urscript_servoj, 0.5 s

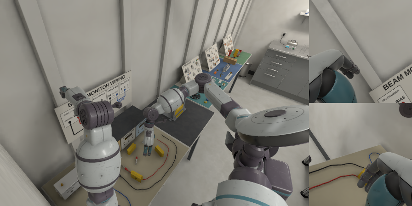R joints 102 52 -108 112 117 -51 -60, 522 -109 132, -1 -1 -100, -28 96 -1, 52, tips 21 21 153, 30 94 154, 6 94 154. L joints 77 25 -17 107 38 -91 17, 765 164 609, 50 -16 -85, -81 25 -53, 119, tips 21 14 152, 30 -130 154, 6 -130 154. Torso joints 553. Base. Camera 269 527 1113, 28 -72 -64, -90 -43 9
servoj([1.7743, 0.9000, -1.8878, 1.9566, 2.0428, -0.8971, -1.0556]) # right
rq_move(143) # right
set_thumb([0.021, 0.021, 0.153]) # right
set_index([0.030, 0.094, 0.154]) # right
set_middle([0.006, 0.094, 0.154]) # right
servoj([1.3410, 0.4284, -0.2907, 1.8712, 0.6630, -1.5914, 0.2978]) # left
rq_move(0) # left
set_thumb([0.021, 0.014, 0.152]) # left
set_index([0.030, -0.130, 0.154]) # left
set_middle([0.006, -0.130, 0.154]) # left
set_torso([0.553])
set_base([0.000, 0.000, 0.0000])

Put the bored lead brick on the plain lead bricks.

servoj([1.7993, 0.6781, -1.9785, 1.9730, 1.7843, -0.6108, -0.5363]) # right
set_thumb([0.022, 0.021, 0.153]) # right
servoj([1.3364, 0.4287, -0.2904, 1.8707, 0.6633, -1.5884, 0.2973]) # left
set_thumb([0.021, 0.013, 0.152]) # left
set_torso([0.554])
set_base([0.000, 0.000, -0.0002])
